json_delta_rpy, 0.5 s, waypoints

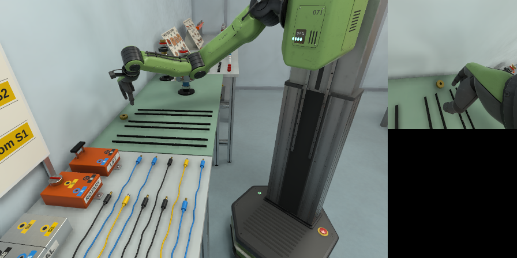R 452 -557 925, -6 -5 -100, -13 -99 6, 32, tips 15 15 124, 15 79 126, 6 43 74, -10 40 66. Base. Camera 854 305 1303, -57 -64 -51, -73 68 -4

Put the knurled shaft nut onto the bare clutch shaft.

{"arm": {"position": {"x": -41.0, "y": -69.2, "z": -54.7}, "rotation": {"roll": -1.4, "pitch": -0.5, "yaw": -18.0}, "thumb": {"thumb_x": 0.1, "thumb_y": -0.3, "thumb_z": 0.0}, "index": {"index_x": 0.0, "index_y": 0.2, "index_z": 0.0}, "middle": {"middle_x": 0.0, "middle_y": 0.0, "middle_z": 0.1}, "ring": {"ring_x": 0.0, "ring_y": 0.0, "ring_z": 0.1}}}
